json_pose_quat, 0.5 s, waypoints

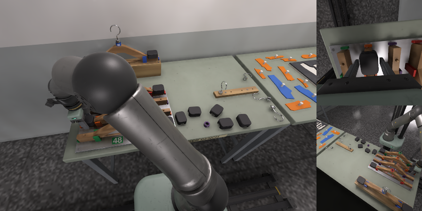R 411 414 55, 0 0 -100, 100 1 0, 59. Base. Camera 7 138 626, 61 -10 -79, -16 -99 0
{"arm": {"position": [0.411, 0.414, 0.055], "rotation": [0.001, 0.705, 0.709, 0.001], "gripper": 0.059}, "base": [0.000, 0.000, 0.000]}

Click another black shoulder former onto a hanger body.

{"arm": {"position": [0.412, 0.414, 0.071], "rotation": [0.000, 0.705, 0.709, 0.000]}}
